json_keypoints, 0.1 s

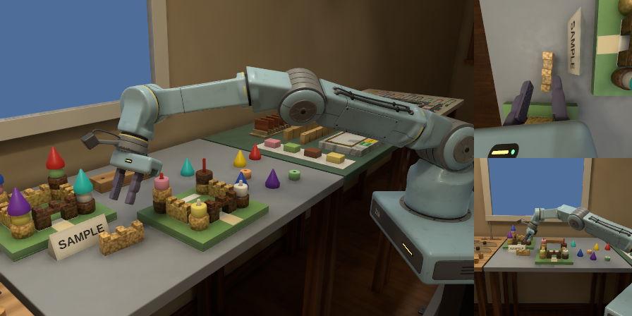R 820 155 106, 27 44 -86, 84 -55 -2, 33. Camera 609 892 439, -4 -94 -33, -100 4 1
{"arm": {"points": [788.6, 102.5, 209.5, 798.4, 169.3, 106.8, 842.6, 140.5, 105.9]}}

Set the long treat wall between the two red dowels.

{"arm": {"points": [791.4, 122.6, 198.0, 814.5, 189.3, 97.4, 853.7, 154.0, 96.8]}}
